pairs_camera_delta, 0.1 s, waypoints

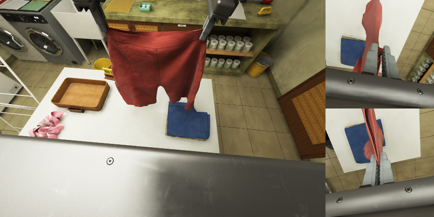R 144 -259 420, -16 38 91, 9 -91 39, 4. L -208 -291 421, 1 40 92, 8 -92 39, 9. Base. Head 5 62. Camera 816, 0 -47 -88

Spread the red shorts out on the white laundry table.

R: position x=+29 y=-27 z=+16 rotation rx=+5.2 ry=+6.7 rz=-2.5 grip=+1 | L: position x=+25 y=-28 z=+18 rotation rx=+5.8 ry=+0.6 rz=+0.1 grip=-3 | base forward=+0 left=+0 turn_left=+0.0 | head pan=-1.0 tilt=-0.2
